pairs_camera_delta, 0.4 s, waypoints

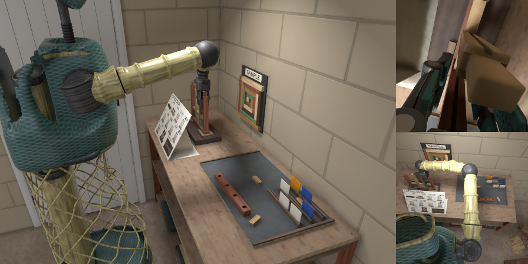R 33 -188 1777, 2 90 45, 95 -16 29, 36. Base. Camera 1670, -2 -90 -44

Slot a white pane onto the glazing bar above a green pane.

position x=+4 y=-88 z=-55 rotation rx=+0.0 ry=+0.0 rz=-0.1 | base forward=+0 left=+0 turn_left=+0.0
